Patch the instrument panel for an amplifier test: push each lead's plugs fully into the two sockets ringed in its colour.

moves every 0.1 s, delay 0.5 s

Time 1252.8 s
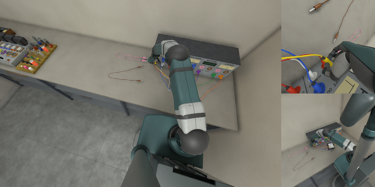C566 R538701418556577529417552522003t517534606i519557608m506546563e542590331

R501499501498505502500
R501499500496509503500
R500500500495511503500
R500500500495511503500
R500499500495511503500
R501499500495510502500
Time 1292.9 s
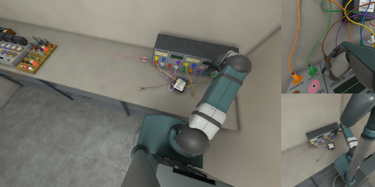C566 R658701385573563527433574507004t519534606i518558608m506546562e599590316

R502500507
R502500506
R501499506
R501499505
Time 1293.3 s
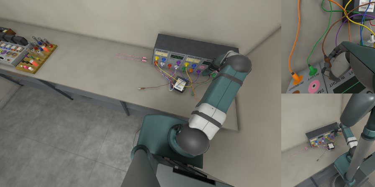C566 R658701385573563527433574507004t519533607i518558608m506546562e599590316

R501500503499500500500
hold
R500500500500500500500
hold
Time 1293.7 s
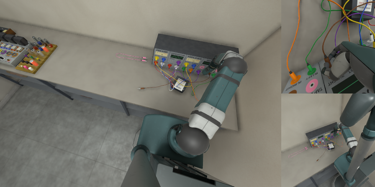C566 R658701388571566525431573503004t519533607i518558608m506546562e599594317

Rt501509495i502491496m500499501
R501500503t501510495i502491495
R502500505
R501500506
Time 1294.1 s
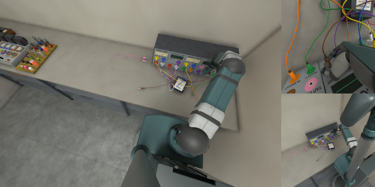C566 R659701389571566525431572502004t519533607i518558608m506546562e599596318

R501500506
R502500507
R502500507t500512493i502489494
R502500505t500514492i502487493
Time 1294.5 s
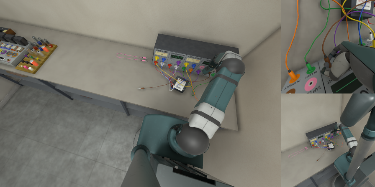C566 R659701390571566525431572503003t519533607i519558608m507545563e599596318

Rt500516491i502485492
Rt500518489i501484490
Rt501520488i502482489
Rt501517490i502485491
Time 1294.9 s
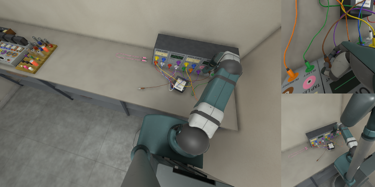C566 R660701392571566525431572503003t520533607i519558608m507545563e599599319

R500500501t500507497i500494497
R500500500t500499500i501501500
Rt500497500i500503500
R500499499t500496500
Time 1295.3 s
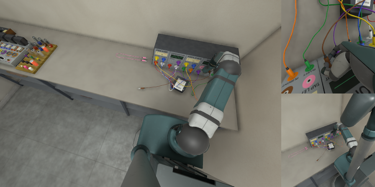C566 R660701393570566525431572503003t520533606i520557608m507545563e599600319

R499500495501501500500i500502500
R497500490502502499500t500499500
R496500487503502499500t499501500i500502500m500500502
R496500487502502499500t499502500m500499506
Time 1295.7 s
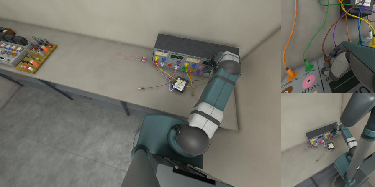C566 R660701393571566525431572503004t520533607i519559608m507545563e599600319

R497500492t498502500i499501500
R499500497m500500506
Ri499500500m500500506
hold
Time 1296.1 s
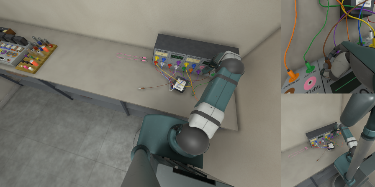C566 R659701390572565526432573505009t520529607i519561608m507545563e599597318

Rt500505500i500495500m500500503
hold
Ri501495500
Rt500498499i501495500
